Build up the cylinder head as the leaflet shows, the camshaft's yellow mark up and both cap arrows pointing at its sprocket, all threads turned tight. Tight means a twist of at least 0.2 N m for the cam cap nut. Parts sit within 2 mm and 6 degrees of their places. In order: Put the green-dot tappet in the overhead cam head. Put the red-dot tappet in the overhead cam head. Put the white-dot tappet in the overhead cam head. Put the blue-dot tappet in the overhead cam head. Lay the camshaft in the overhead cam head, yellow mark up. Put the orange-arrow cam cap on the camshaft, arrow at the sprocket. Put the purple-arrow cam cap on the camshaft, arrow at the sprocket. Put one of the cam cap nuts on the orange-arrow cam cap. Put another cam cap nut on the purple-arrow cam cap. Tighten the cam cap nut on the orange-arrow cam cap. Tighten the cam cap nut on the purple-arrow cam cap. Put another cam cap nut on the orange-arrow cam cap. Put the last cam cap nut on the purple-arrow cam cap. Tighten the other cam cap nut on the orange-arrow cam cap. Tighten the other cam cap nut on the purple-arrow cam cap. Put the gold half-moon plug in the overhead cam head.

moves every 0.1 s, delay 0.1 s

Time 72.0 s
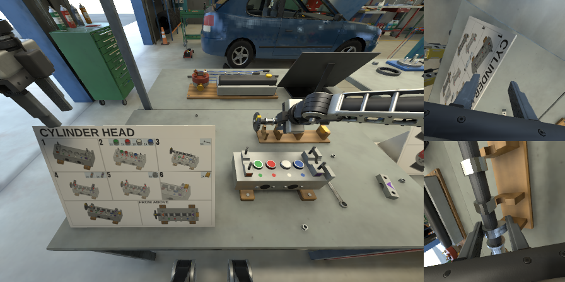C548 R568593361500578562500562422038e613522278 L418548312500600500474500597049e376514257 E500547

R479475467495500500500e502485494
R479475466494500500500e499483496
R479475466494500500500
R479475466494500501500
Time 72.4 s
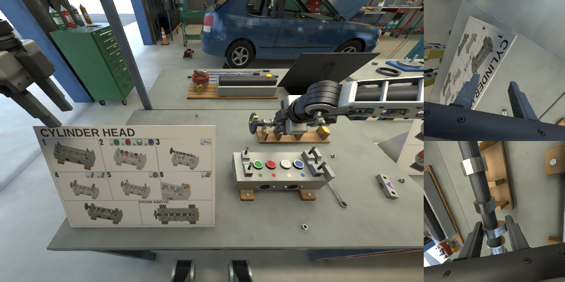C548 R560585349501583555500555417038e614517276 L418548312500600500474500597049e376514257 E500547

R479475466495500501500
R479475466495500500500
R479476466494499500500
R478480465493499500500e493485502
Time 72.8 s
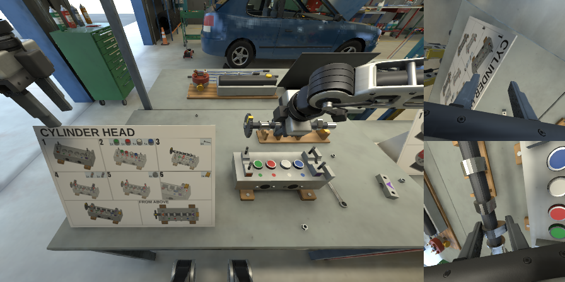C548 R552576335500588548500548412038e613512275 L418548312500600500474500597049e376514257 E500547

R477489464494500500500e490487506
R477499463494500500500e489491509
R480508465494500500500e488497511
R483513470494500500500e488499512
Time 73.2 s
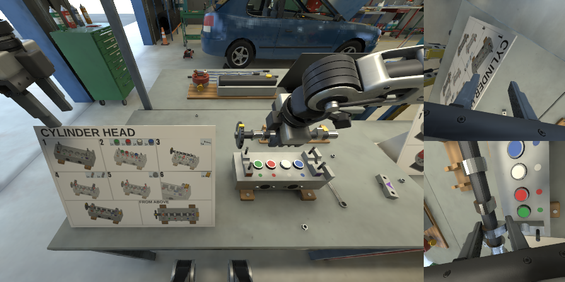C548 R542575320500592539500539408038e610507277 L418548312500600500474500597049e376514257 E500547

R489517481e492503510
R495517491e495505507
R500517497e497508505
R500514499e499508504
